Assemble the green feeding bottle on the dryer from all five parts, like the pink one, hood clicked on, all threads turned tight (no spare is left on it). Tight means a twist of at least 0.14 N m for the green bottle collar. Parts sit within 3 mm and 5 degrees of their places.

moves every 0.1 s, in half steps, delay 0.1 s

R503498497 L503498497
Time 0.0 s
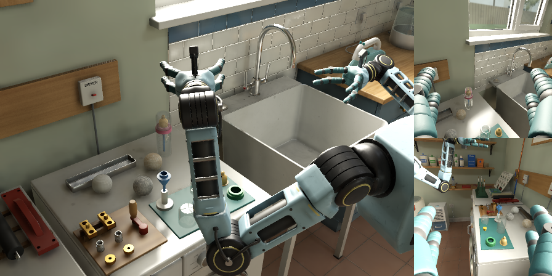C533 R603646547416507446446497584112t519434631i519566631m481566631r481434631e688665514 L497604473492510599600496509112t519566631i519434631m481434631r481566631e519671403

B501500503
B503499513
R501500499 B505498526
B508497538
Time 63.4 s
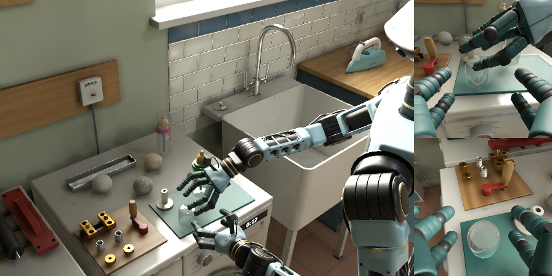C533 R496711484423555467460499591068t519458631i519542631m481542631r481458631e608677534 L511715464447520583584500554076t519546631i519454631m481454631r481546631e595690366

hold
hold
hold
R501498501
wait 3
R501520501
R501542501500502497500
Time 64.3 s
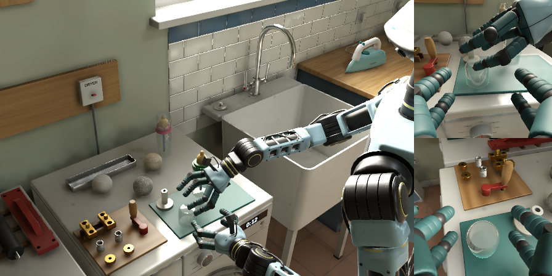C533 R496711484423555467460499592068t519458631i519542631m481542631r481458631e608677534 L511715464447520583584500554076t519546631i519454631m481454631r481546631e595690366

R501558501e496508487
R501560499e496508487
R501558499
R503552500
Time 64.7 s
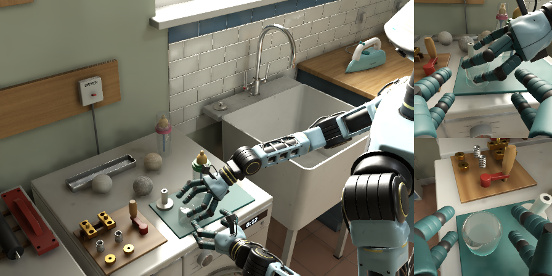C533 R495721485424556467460499592068t519458631i519542631m481542631r481458631e607679532 L511715464447520583584500554076t519546631i519454631m481454631r481546631e595691366

R503536500
hold
hold
hold
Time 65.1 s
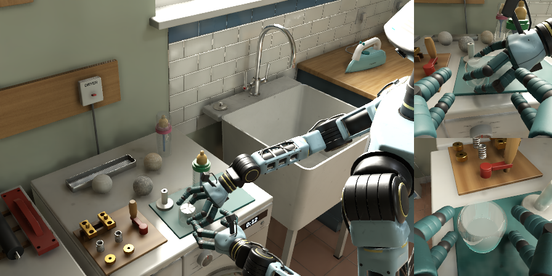C533 R495726485424556468460499592068t519458631i519542631m481542631r481458631e607680530 L511715464447520583584500554076t519546631i519454631m481454631r481546631e595691366

hold
Rt500512500i500488500m500488500r500512500
hold
Rt500511500i500488500m500488500r500512500
Rt500509499i500487498m500486498r500514498
Rt500521494i500468489m500468489r500532489
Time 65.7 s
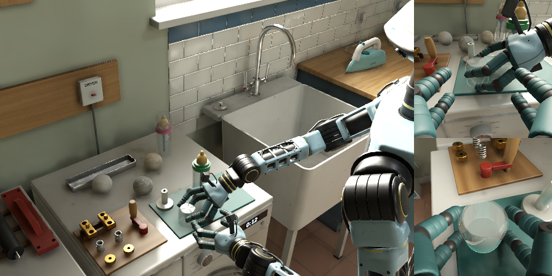C533 R495726485424556468460499592049t519468631i519533631m481533631r481467631e607680530 L511715464447520583584500554076t519546631i519454631m481454631r481546631e595691366

Rt500532487i500453477m500453477r500547477
Rt500528490i500458481m500457481r500543481
R503500500t499523492i500463485m500462485r500537485
Rt499519494i500467488m500466488r500533488
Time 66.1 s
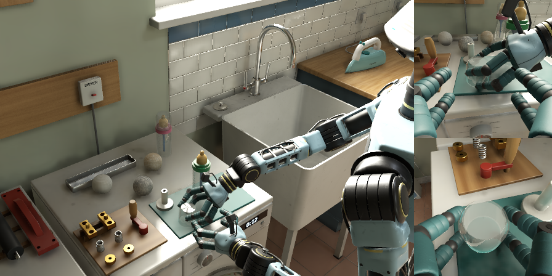C533 R495725485424556468460499592043t519471630i519531631m481531631r481469631e607680530 L511714464447520583584500554076t519546631i519454631m481454631r481546631e595691366

Rt499517495i500471490m500470490r500530490
Rt500516496i500473491m500471491r500528491
Ri500473492m500472492r500527492
R503496500
R503478500500502500500
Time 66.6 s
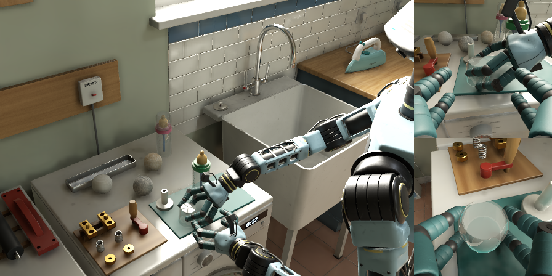C533 R496725485424556468460499592044t519470630i519531631m481532631r481469631e607680530 L511715464447520583584500554076t519546631i519454631m481454631r481546631e595691366

R501452501499502499500
R503422506i500474492
R505400512500502497500
R509384519501504499500e498470537
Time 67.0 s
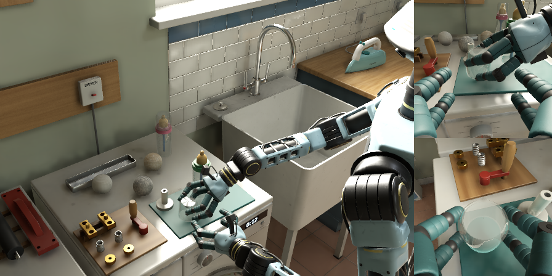C533 R496715485424557468462500592044t519470630i519531631m481532631r481469631e608678533 L511715464447520583584500554076t519546631i519454631m481454631r481546631e595691366

R509374522501504499500t500516496e494462541
R509368527500504497500
R509364527500504497500
R510366534502504496500
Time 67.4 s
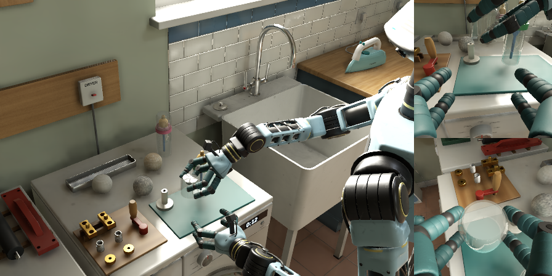C533 R497695490424558471464500593044t519470630i519531631m481532631r481469631e607672539 L511715464447520583584500554076t519546631i519454631m481454631r481546631e595691366

R513372545502504496500
R521398568502504496500
R526428592502506496500
R530470608e546470550
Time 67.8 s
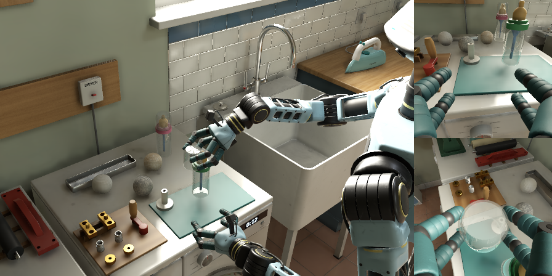C533 R499677499425560473467500594044t519470630i519531631m481532631r481469631e608665546 L511715464448520583584500554076t519546631i519454631m481454631r481546631e595691366

R531502612500504497500
R528520596500504497500
R522522575
R513516545
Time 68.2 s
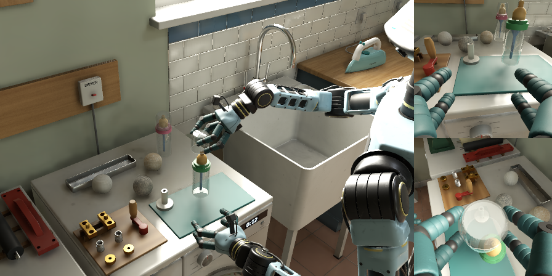C533 R504679516425561475469501595044t519470630i519531631m481532631r481469631e616663552 L511714464448520583584500554076t519546631i519454631m481454631r481546631e594690366

hold
R504502507
hold
hold
hold
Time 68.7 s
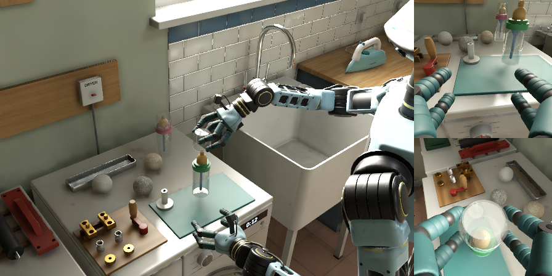C533 R504680519425561475469500595044t519470630i519531631m481532631r481469631e618663553 L511714464447520583584500554076t519546631i519454631m481454631r481546631e595690366

hold
hold
R502500496
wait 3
R502508496503500500500
R502520493
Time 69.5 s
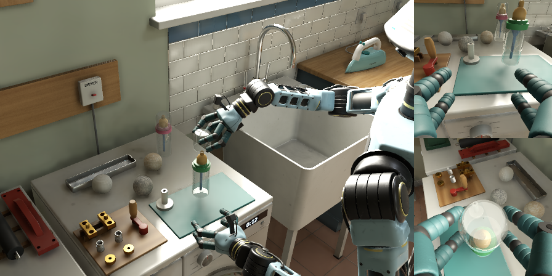C533 R504680518425561475469500595044t519470630i519531631m481532631r481469631e618663553 L511714464447520583584500554076t519546631i519454631m481454631r481546631e595690366

R503542494
R503558497501500501500
R501560499
R501554499
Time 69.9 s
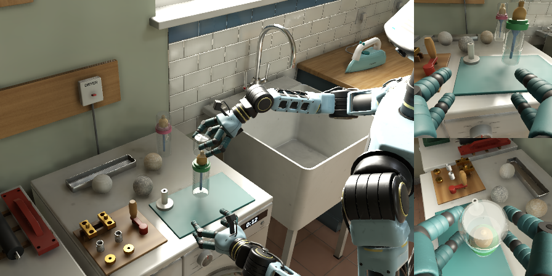C533 R504687518425561476469499595044t519470630i519531631m481532631r481469631e619666551 L511715464447520583584500554076t519546631i519454631m481454631r481546631e595690366

R501540499
R504532499
R503524500
R501520499
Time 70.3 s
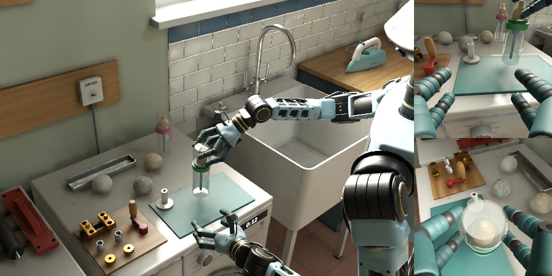C533 R504694518425561476469499595044t519470630i519531631m481532631r481469631e620668550 L511715464447520583584500554076t519546631i519454631m481454631r481546631e595690366

R501520499
R501520499
R501520499
hold
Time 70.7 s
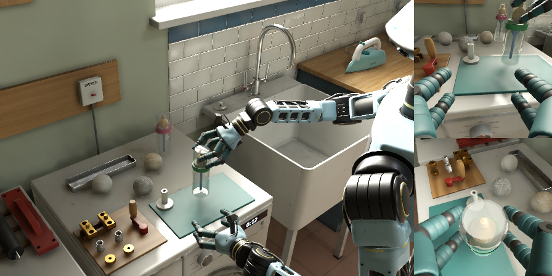C533 R504695518424560476469499595044t519470630i519531631m481532631r481469631e620669550 L512714464447520583584500554076t519546631i519454631m481454631r481546631e594690366

R500510500
R500500500
R500496500e497492506
R501496499
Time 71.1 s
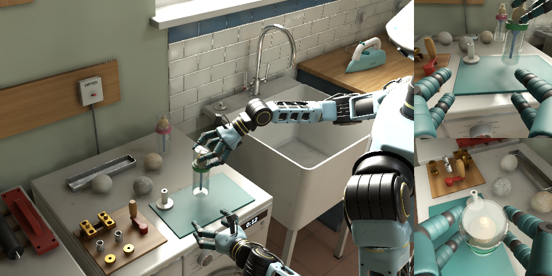C533 R504695518424561476469499595044t519470630i519531631m481532631r481469631e620668550 L511715464447520583584500554076t519546631i519454631m481454631r481546631e594691366

hold
hold
hold
hold
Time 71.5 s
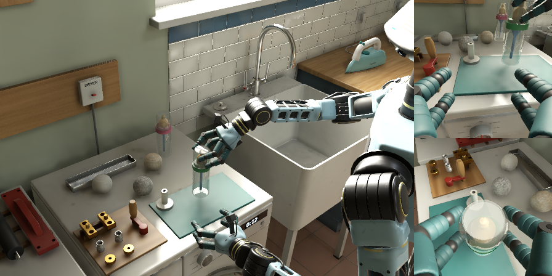C533 R504695518425561476469499595046t519469630i519532631m481532631r481468631e620668551 L511714464447520583584500554076t519546631i519454631m481454631r481546631e595691366

Rt500508498i500486497m500486497r500514497
Rt501500500i500501500m500499500r500501500
Rt500498500i500502500m500502500r500498500
Rt500496500i500504500m500504500r500496500
Rt499489500i500509500m500510500r500490500
Rt499485501i500514500m500514500r500486500
Rt499489501i500510500m500510500r500490500
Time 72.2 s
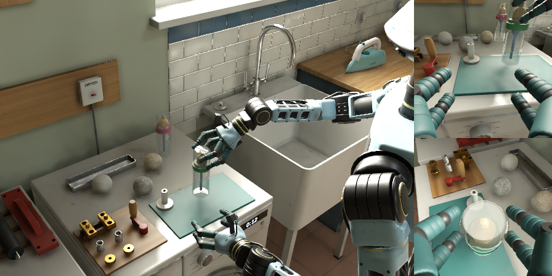C533 R504695518425561476469499595064t519460630i519540631m481541631r481460631e620668551 L511714464447520583584500554076t519546631i519454631m481454631r481546631e595690366

Rt500495501m500505500r500495500
Ri500501500
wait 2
Rm500499500
R510492502
R524480505
R539468510
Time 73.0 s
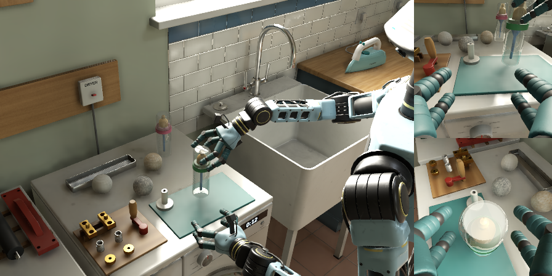C533 R505694518425561476469499595074t519455631i519545631m481545631r481455631e621667551 L511715464447520583584500554076t519546631i519454631m481454631r481546631e595690366

R552462515
R563458519
R570456521
R571456519
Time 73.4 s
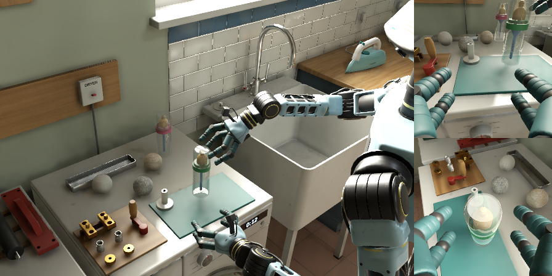C533 R513689521424561476469499595074t519455631i519545631m481545631r481455631e629664556 L511714464448520583584500554076t519546631i519454631m481454631r481546631e594690366

R564464517
R547472514
hold
R511492501
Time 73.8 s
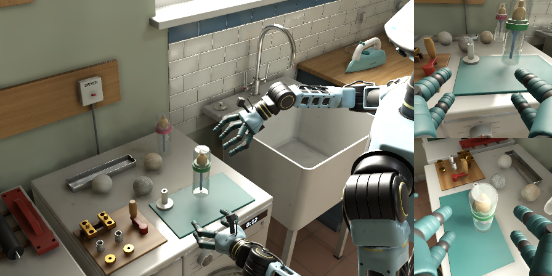C533 R523683524424561476469499595074t519455631i519545631m481545631r481455631e637660559 L511714464448520583584500554076t519546631i519454631m481454631r481546631e594690366

hold
hold
hold
hold
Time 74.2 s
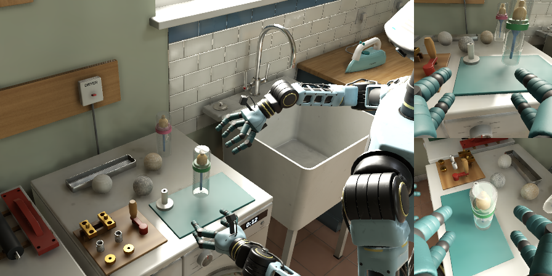C533 R523682524425561476469499595074t519455631i519545631m481545631r481455631e637660559 L511715464447520583584500554076t519546631i519454631m481454631r481546631e595690366

hold
hold
hold
hold
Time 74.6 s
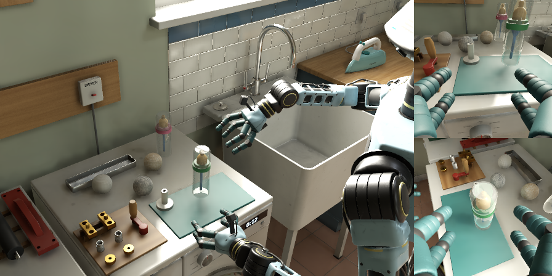C533 R523682524425561476469499595074t519455631i519545631m481545631r481455631e637660559 L511714464447520583584500554076t519546631i519454631m481454631r481546631e595690366

hold
hold
hold
hold
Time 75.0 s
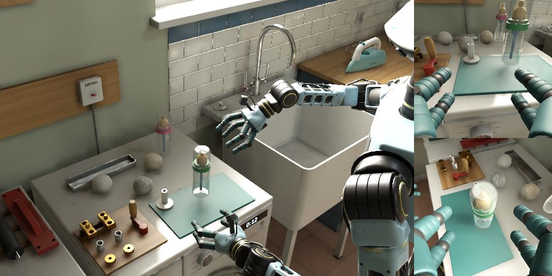C533 R523682524425561476469499595074t519455631i519545631m481545631r481455631e637660559 L511714464447520583584500554076t519546631i519454631m481454631r481546631e595690366

done
